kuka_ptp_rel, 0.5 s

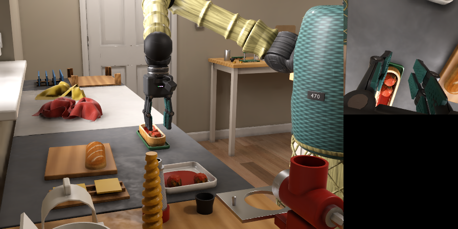R joints 131 49 44 118 -72 -69 -13, 646 -254 100, 0 -1 -100, 93 -38 0, 45. Torso joints 595. Base. Camera 1354 694 420, -61 -76 -24, -78 63 0

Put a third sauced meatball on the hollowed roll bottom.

PTP_REL {A1 -5.43, A2 -12.74, A3 5.01, A4 -8.57, A5 4.52, A6 2.19, A7 3.18}
SET_torso({t1 -0.8})
